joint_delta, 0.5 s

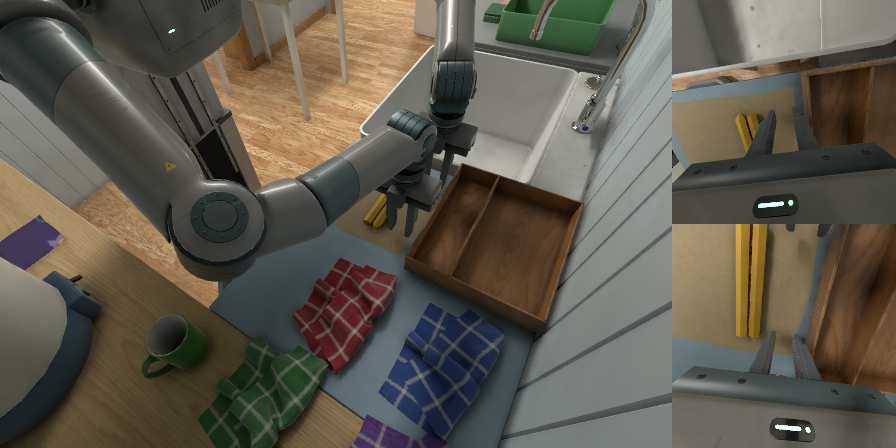R joints 63 15 -91 90 -116 82 -11, 552 -5 38, -1 0 -100, 100 -4 -1, 30. L joints 68 33 -99 98 68 -72 -23, 564 162 38, 0 -1 -100, 100 -4 0, 30. Torso joints 879. Base. Camera 713 -423 669, -38 46 -81, 85 52 -11

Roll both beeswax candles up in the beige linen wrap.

R487494493476488482490500 L483492496478488516493500 B500500500
